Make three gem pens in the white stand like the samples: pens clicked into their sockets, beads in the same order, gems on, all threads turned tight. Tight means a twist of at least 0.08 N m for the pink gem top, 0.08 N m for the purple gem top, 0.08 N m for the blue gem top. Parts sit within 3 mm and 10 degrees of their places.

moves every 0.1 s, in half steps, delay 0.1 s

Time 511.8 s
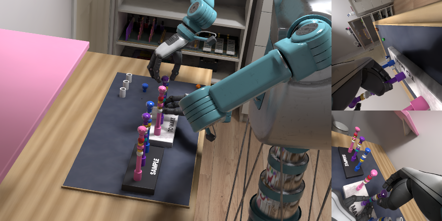C529 R517684634501600501411501454032t515522625i521569626m504569626e549608712 L519713635408537512487501401005t512463623i518443625m504443626e537660544

R498498501498440501500 Le503500501
R500500500499454498500
R500498500499458498500e498464479
R498502501500460500500e497498493
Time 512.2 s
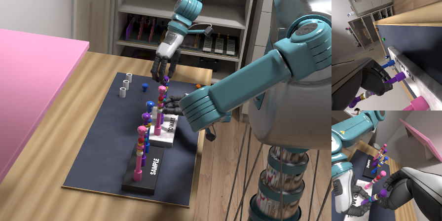C529 R517684634500600501445501417032t515523625i521571626m504570626e552598713 L519713635408537512487501401005t512463623i518443625m504443626e537660544

R496500500498456501500
R499500498500450500500e503574533
R501500502500446500500e501594530
R502500504500444500500e500590515
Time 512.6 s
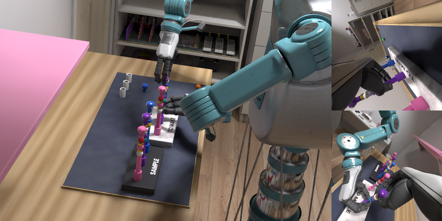C529 R517684634500600500473500404032t515523625i521571626m504570626e551604715 L519713635408537512487501401005t512463623i518443625m504443626e538659544

R501502502500432500500
R499500503500410500500
R500502500500394500500
R498502501500388500500
